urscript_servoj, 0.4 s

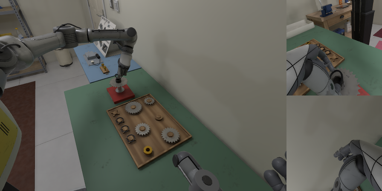R joints 18 99 -18 123 -25 12 -136, 536 -232 507, 14 99 -3, 94 -14 -31, 104, tips 9 -10 133, 25 112 135, 7 113 135, -11 113 131. L joints 38 75 -37 77 120 -107 -80, 465 540 143, -38 6 -92, 15 99 0, 21, tips 15 -24 122, 17 -74 124, 7 -48 72, -11 -45 64. Torso joints 756. Base. Camera 428 -276 654, 17 75 -64, 97 -25 -3
servoj([0.3111, 1.7216, -0.3114, 2.1489, -0.4315, 0.2178, -2.3776]) # right
rq_move(0) # right
set_thumb([0.009, -0.010, 0.133]) # right
set_index([0.025, 0.112, 0.135]) # right
set_middle([0.007, 0.113, 0.135]) # right
set_ring([-0.011, 0.113, 0.131]) # right
servoj([0.6552, 1.3138, -0.6527, 1.3413, 2.0889, -1.8666, -1.3985]) # left
rq_move(204) # left
set_thumb([0.015, -0.024, 0.122]) # left
set_index([0.017, -0.074, 0.124]) # left
set_middle([0.007, -0.048, 0.072]) # left
set_ring([-0.011, -0.045, 0.064]) # left
set_torso([0.756])
set_base([0.000, 0.000, 0.0000])

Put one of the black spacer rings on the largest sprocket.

servoj([0.5074, 1.4179, -0.5455, 1.4822, 2.1386, -1.6676, -1.5267]) # left
rq_move(241) # left
set_thumb([0.015, -0.029, 0.122]) # left
set_index([0.018, -0.069, 0.123]) # left
set_base([0.000, 0.000, 0.0001])
